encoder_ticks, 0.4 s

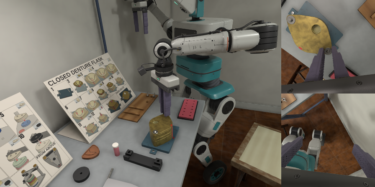R joints 158 48 -114 106 -40 106 -124, 310 -230 336, 0 0 -100, 0 -100 0, 128. L joints 115 56 -113 95 103 -86 36, 480 329 91, 0 0 -100, 0 -100 0, 19. Torso joints 318. Base. Camera 786 852 497, -32 -83 -46, -91 41 -9
3843,2591,754,3255,1587,3260,639,128,3352,2685,759,3127,3222,1065,2456,19,318,0,0,2048

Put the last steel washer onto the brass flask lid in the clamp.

3843,2591,754,3255,1587,3260,639,128,3346,2687,758,3129,3218,1072,2457,0,318,0,0,2048
